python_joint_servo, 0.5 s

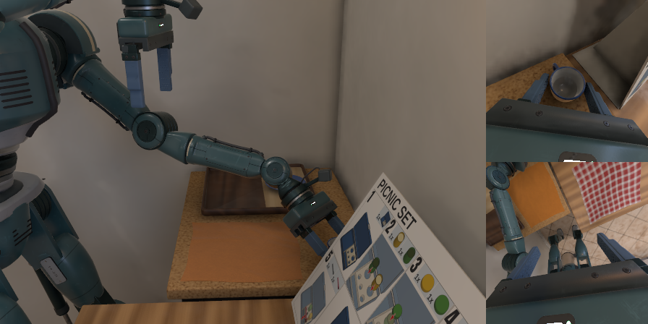R joints 115 28 -88 99 -65 100 -107, 407 -81 381, 0 0 -100, 0 -100 0, 110. L joints 51 -13 8 29 18 -35 137, 732 38 37, 69 -40 -61, -51 -86 -1, 69. Torso joints 430. Camera 719 -799 549, -20 91 -36, 98 21 -2
right.servo_j([2.013, 0.489, -1.531, 1.722, -1.142, 1.749, -1.862])
right.gripper.move(0.110)
left.servo_j([0.899, -0.221, 0.135, 0.505, 0.321, -0.605, 2.391])
left.gripper.move(0.069)
torso.move(0.430)

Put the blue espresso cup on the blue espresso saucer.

left.servo_j([0.881, -0.226, 0.131, 0.564, 0.300, -0.643, 2.416])
left.gripper.move(0.046)
